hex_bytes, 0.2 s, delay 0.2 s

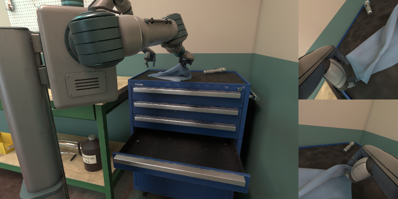R 213 133 1098, 1 84 54, 91 -24 35, 0, tips 15 42 121, 17 56 121, 7 33 70, -7 28 64, -17 31 57. L 7 143 1240, 1 100 0, -75 0 -66, 22, tips 15 -19 122, 15 -76 123, 6 -36 87, -8 -32 78, -19 -32 70. Camera 606, -1 30 95, 100 2 0

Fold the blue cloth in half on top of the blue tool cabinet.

7318B87F67A9700747FFF800800800800800800800800800800800800800800800800800800800800800C34800800800800800800800800800800800800800800800
